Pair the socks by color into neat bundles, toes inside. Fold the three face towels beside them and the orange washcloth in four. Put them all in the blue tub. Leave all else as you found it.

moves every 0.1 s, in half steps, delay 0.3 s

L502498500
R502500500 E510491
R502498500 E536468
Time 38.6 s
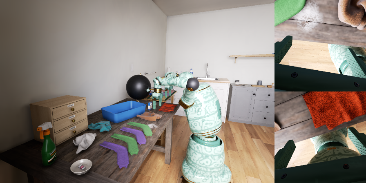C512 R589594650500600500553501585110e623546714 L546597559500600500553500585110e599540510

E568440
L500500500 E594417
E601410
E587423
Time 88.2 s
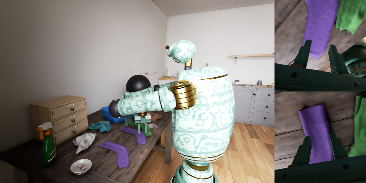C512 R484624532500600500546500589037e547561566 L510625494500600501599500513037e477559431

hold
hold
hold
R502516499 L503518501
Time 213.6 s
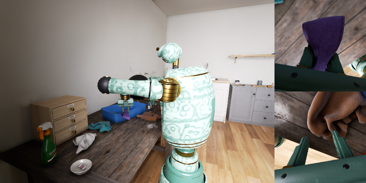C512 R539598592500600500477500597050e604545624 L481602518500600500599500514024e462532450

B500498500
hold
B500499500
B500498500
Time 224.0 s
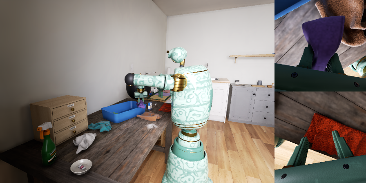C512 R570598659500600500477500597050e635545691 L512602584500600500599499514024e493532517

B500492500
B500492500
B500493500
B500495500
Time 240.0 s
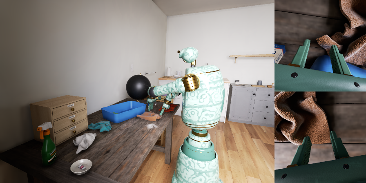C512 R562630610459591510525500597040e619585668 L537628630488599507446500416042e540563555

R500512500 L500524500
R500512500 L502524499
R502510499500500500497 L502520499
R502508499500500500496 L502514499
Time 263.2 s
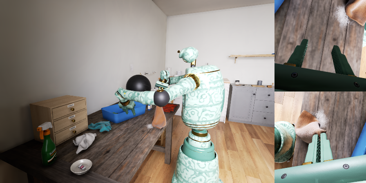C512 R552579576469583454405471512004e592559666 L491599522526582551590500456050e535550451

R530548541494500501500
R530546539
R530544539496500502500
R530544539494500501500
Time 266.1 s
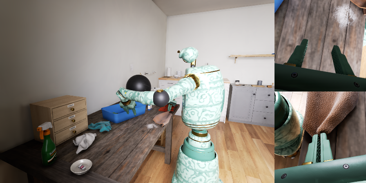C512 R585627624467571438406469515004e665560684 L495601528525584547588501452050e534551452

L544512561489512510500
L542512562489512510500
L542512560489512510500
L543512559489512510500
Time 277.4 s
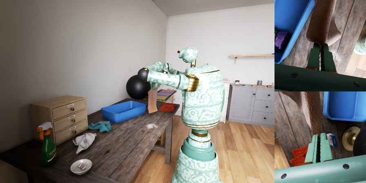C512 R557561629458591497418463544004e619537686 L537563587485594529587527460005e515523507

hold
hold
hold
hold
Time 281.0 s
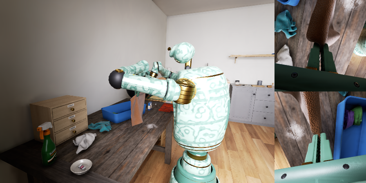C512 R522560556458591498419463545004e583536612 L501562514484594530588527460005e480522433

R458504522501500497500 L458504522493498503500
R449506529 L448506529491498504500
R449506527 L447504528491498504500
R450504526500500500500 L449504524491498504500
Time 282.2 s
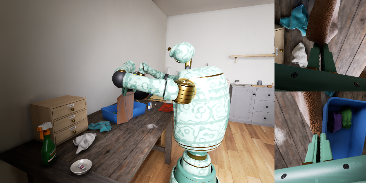C512 R495563570462592498417467545004e571542607 L473565528478597513587525458005e482524450

L492500506
R502498499
hold
hold
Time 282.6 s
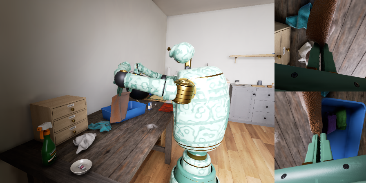C512 R488564574463593498417467545004e567543604 L467566532476597509586526457005e484525456

hold
R501498497
L499498498
hold
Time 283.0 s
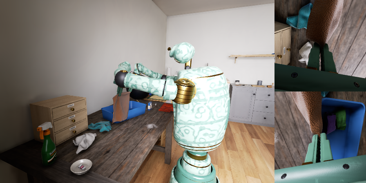C512 R488564574462593498417467545004e567543604 L467566532476597509586526457005e484525456

hold
hold
hold
hold
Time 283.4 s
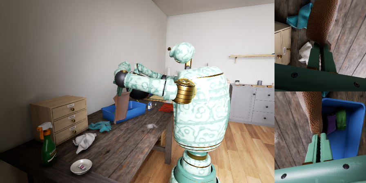C512 R488564574462593498417467545004e567543604 L466566532476597509586526457005e484525456

hold
hold
hold
hold
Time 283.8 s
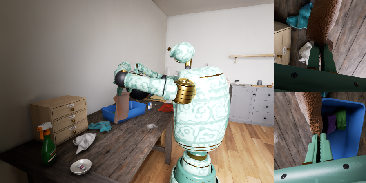C512 R488564574462593498417467545004e567543604 L466566532476597509586526457005e484525456

hold
hold
hold
hold
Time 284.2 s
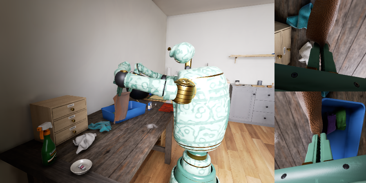C512 R488564574462593498417467545004e567543604 L466566532476597509586526457005e484525456

hold
R501520497499500503500 L502526499505500502500
R501540497 L500552500508500503500
R502548499500500504500 L499562498510500502500
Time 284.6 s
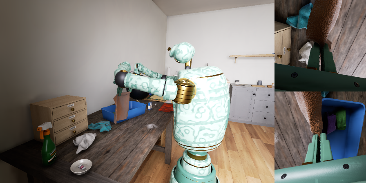C512 R488564574462593498417467545004e567543604 L466566532476597509586526457005e484525456

R504546498500500504500 L500558500511500504500
R507546497500500504500 L502554499511500504500e492552479
R509544496500500504500 L504550500511502504500
R511544495 L505550497
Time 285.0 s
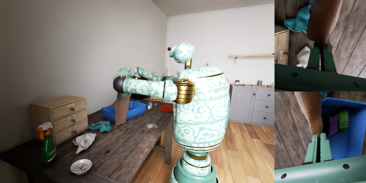C512 R488574574460592498418465544004e570551605 L466578532474595516586531459005e481534451

R516544492 L511548495
R523544491 L516544492
R527542487 L522542490
R532542483 L527540487
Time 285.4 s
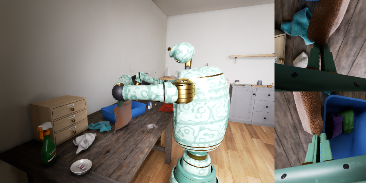C512 R490584573458591498418463544004e574557605 L467590531473594520585534459005e481543448

R536542483 L532540487
R536542483 L532540487
R536542483 L531540485
R537544480498500501500 L531542485
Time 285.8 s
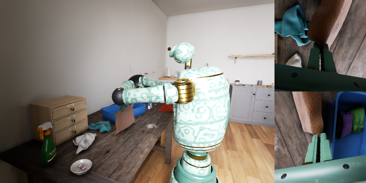C512 R497594569458591498418463544004e579562606 L473599529472594520585534459005e481548446

R540546481 L532542485
R543546479 L537542485
R545546478 L537544485
R547546478 L538544482
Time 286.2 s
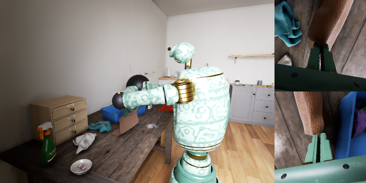C512 R504604565458591497418463545004e586568607 L480609526473594520585534459005e481554444

R547546478e535528494 L540540481500498500500
R546542476 L542536480
R547538478 L540534481
R547536478 L538530482
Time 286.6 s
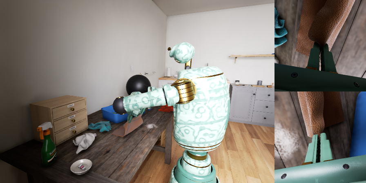C512 R514614561458591497418463544004e594573606 L488618522472594520585534460005e482559442

R544534477 L540528481
R545530478 L540526481
R545528478 L540526481
R545528478 L542524480
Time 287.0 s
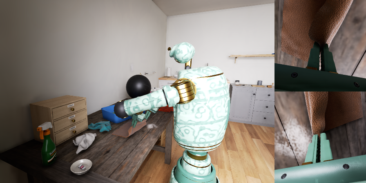C512 R524622556458591497418463544004e601577605 L497625518472594520585534460005e484564441

R542526478 L542520480
R545524478 L542518482
R542520480 L539516484
R525510488 L523510489
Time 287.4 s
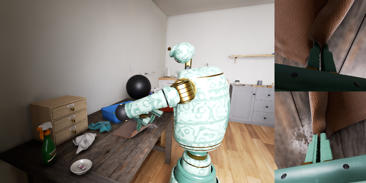C512 R533629551458591497418463544004e607580604 L506631514472594520585534459005e485568441

R509502496
hold
R500500500 L500498500
R500500500500500500510 L502498499502500499510
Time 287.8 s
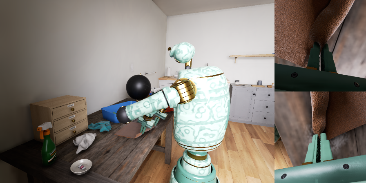C512 R539631548458591498418463544004e610581603 L511633511472594520585534459005e486571441

R500498500500500500505 L500498500502500499504
L500500500500500500511
R500500500501502502505
hold
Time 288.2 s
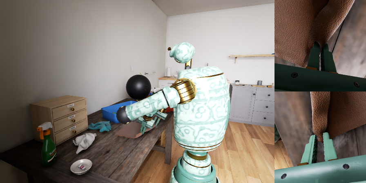C512 R539631548458591497418463544009e610581603 L511633511473594521585533460009e486571441

R501498497500500500500
hold
R500500500
hold
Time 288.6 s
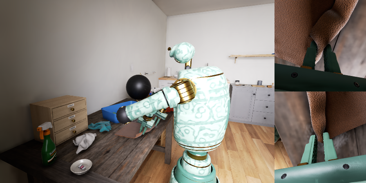C512 R539631548458591498419463545014e611581603 L511633511473594520585533460016e486571441

hold
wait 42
R500498500500500500508 L500498500500500500508
hold
hold
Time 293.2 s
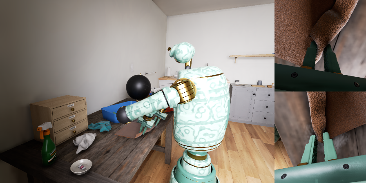C512 R539631548458591498419463545014e611581603 L511633511473594520585533460016e486571441

hold
hold
hold
hold
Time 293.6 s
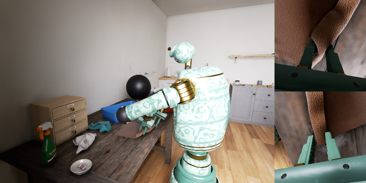C512 R539631548458591498419463545022e610581603 L511633511473594520585533459024e486571441

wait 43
R502500499 L502500499
R505500497497498495500 L507500497499500498500
R507500497493498490500 L515500490500500496500
R511500495492498488500 L524500484499500494500
R514500493492498488500 L531500481499500494500
R516498492493498490500 L535502477499502494500
R516498492493498490500 L537502476498502492500
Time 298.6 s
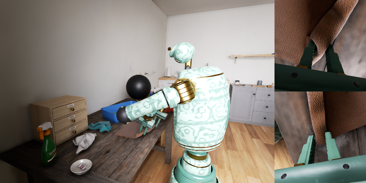C512 R540631548462592494417468545022e610580604 L513633510475595520586531459024e486571440

R516498492492498488500 L537502476498500492500
R515498495492498488500 L534500479499500494500
R513498496492498488500 L525500483499500494500
R510494498492498488506 L516498488498500492505
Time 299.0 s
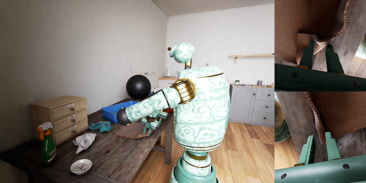C512 R543631546470595489414478545022e610579605 L521633505480596520587526459024e487573438

R507486501493500490500 L506488488499502489500
R503476507494500492506 L497474488501502488505
R502462513495498494500 L490460483501502488500
R500454513495498494506 L486448480500502487506
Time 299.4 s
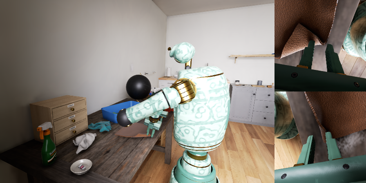C512 R546630546478596483412488545028e609576606 L526633502486597519588521458029e487573436

R495454513495498494500 L485448478502502486500
R491458513495500494500 L483456479500502487500
R486466513501500493500 L479468483497502493500
R483474515506500495503 L474476488495500498503
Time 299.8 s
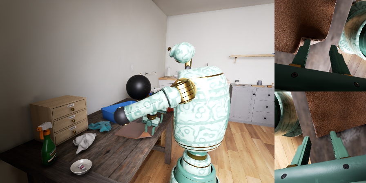C512 R546622548483596478411494545040e608570610 L523624498496598520590513457040e483565427

R476476518508500494500 L465480492491500500500
R470476521510500493500 L457480498491500500500
R463478524511500495500 L451482504491500500500
R457480527509500496500 L444484507492500502500
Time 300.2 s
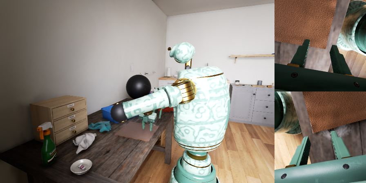C512 R543615551487597480411497545043e602567611 L518617495500598518590508457043e481559423

R453480531509500496500 L437484512492500502500
R447480534509500496504 L430484516492500502504
R441484535510500493500 L424486521494500501500
R436486537511500495500 L419488525494500501500
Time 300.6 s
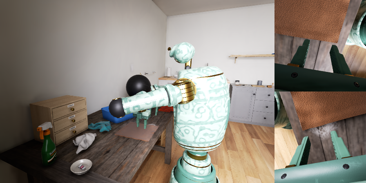C512 R534610557492599486410498545043e593564610 L506613496500599512590505456043e480553423

R430486540509500496500 L415490527491500500500
R429488541509500496503 L411492531492500502503e498498538
R422492541511500495500 L404494537494500501500
R423496539510500498500 L408498535494500501500
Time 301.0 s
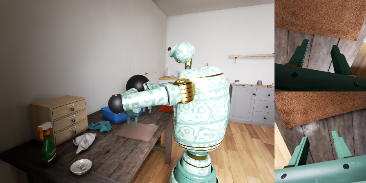C512 R521607565496600493410500544047e581560608 L489611501501600506590502456047e479550428

R451496523506500499500 L441498521
R486498509
hold
hold
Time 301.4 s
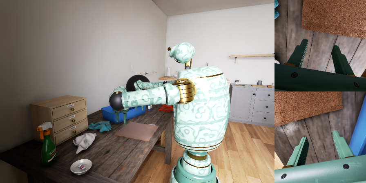C512 R505606574500600499410501544050e570558603 L469610508501600500590499456050e479550437

hold
hold
R483516484500498500500 L501512511498498501503
R466532470500498500504 L500524522497498499504
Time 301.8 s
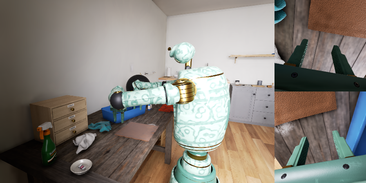C512 R505605574500600500410500544050e570558603 L469609508500600500590500456050e479550437

R461540465499498498500 L499532525499498498500
R465538468e466530461 L497532521
R471538472500498500500 L500532518502498499500
R476540478500496500504 L500532513500496500504
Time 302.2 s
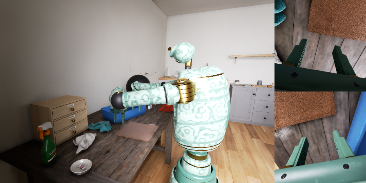C512 R500610570500600499410501544054e564562598 L469613511501600499590499457054e480552442

R480540485 L502536510499496498500
R485540492500498500500 L501538506
R492542497 L502540504
R496546500 L501542502
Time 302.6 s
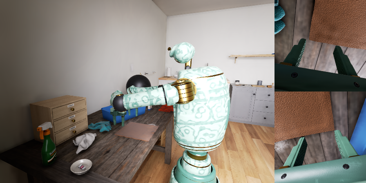C512 R493619565502600499409502542058e559567591 L468621515502600499591498459058e482557446

R496542502 L502542499
R498538501 L500538500
R500528500 L500528500
R502520499 L502520499
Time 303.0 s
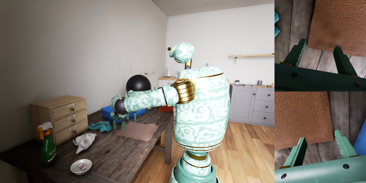C512 R491629565502600499409503541058e559572587 L468630515502600499591497459058e484562448

R502512499 L502514499
R500510500 L502508499
hold
L500504500
